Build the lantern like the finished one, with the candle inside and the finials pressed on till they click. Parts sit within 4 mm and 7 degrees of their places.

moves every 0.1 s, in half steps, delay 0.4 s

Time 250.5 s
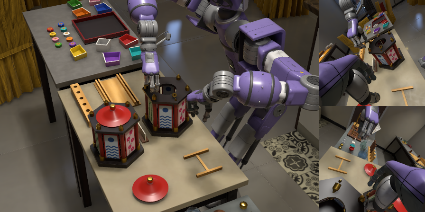C538 R488764626500600500507500400032t514523624i524570626m506569625r490540566e476689719 L530760574500600500570500428031t515476625i524430625m506430626r490459566e617722555

B456492499
B468494499
B485497500
hold
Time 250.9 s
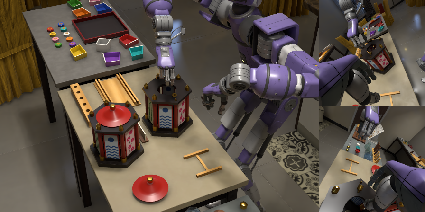C538 R508763639500600500507500400032t514523624i524570626m506569625r490540566e494689731 L549760587500600500569500428031t515476625i524430625m506430626r490459566e636722567

hold
hold
hold
hold
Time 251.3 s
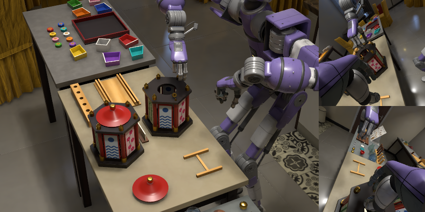C538 R515763644499600499507499400032t514523624i524570626m506569625r490540566e502689737 L556760592499600500569500428031t515476625i524430625m506430626r490459566e643722572

hold
hold
hold
hold
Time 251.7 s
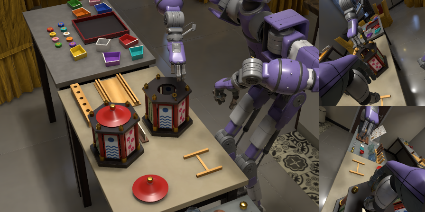C538 R514764643500600500507500400032t514523624i524570626m506569625r490540566e501689736 L555760591500600500569500428031t515476625i524430625m506430626r490459566e642722572

hold
Rt500498501i499503501m500498499
Rt501489502i498514502m499486490
Rt501476501i496526500m499476473
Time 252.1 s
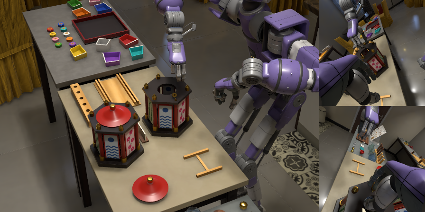C538 R514764643500600500507500400032t514523624i524570626m506569625r490540566e501689736 L555760591500600500569500428031t515476625i524430625m506430626r490459566e643722572

Rt501470498i495529497m500478462
Rt500476497i494521496m501489465
Ri495510497m501498481
Rm501499491
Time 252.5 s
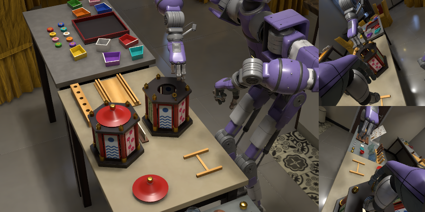C538 R514764643500600500507500400043t515512626i522585628m505554613r490540566e501689736 L555760591500600500569500428031t515476625i524430625m506430626r490459566e643722572

Rm500500495
hold
Rm500501498
Ri500498501
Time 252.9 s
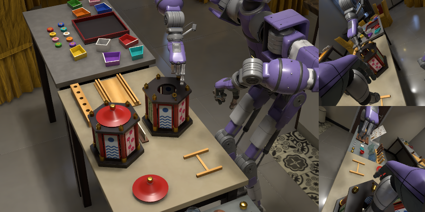C538 R514764643500600500507500400071t515488623i515605624m506543578r490540566e501689736 L555760591500600500569500428031t515476625i524430625m506430626r490459566e643722572

R499500499497504500500t500505501i500487502
R497500497493510499500t500511502i500482502e499504507
R497500497488518495500t500512501e494516519
R497500494483526492500t500512500i500490500
R495500493478530491500t500510500i500489500
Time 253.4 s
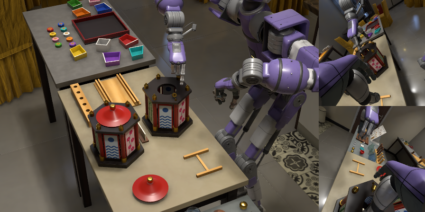C538 R514764643500600500507500400072t515488623i515605624m506543575r490540566e501689736 L555760591500600500569500428031t515476625i524430625m506430626r490459566e643722572

R494500492478530491500t500511500i500489500
R495502493478530488500t500511500i500489500
R493502493480532487500t500510500
R493500493480532487500t500509500i500494500
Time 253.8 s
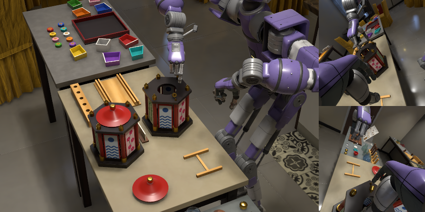C538 R513764642502600492494492401049t515501625i515587626m506544575r490540566e501691739 L555760591500600500569500428031t515476625i524430625m506430626r490459566e643722572

R494500492479532484500t500509500i500495500
R494502492479530484500t500500499i500495499
R494502492481528483500t500505499i500491498m500500498r500500498
R494502492481528483500t500504500i499500500m500500499r500500501
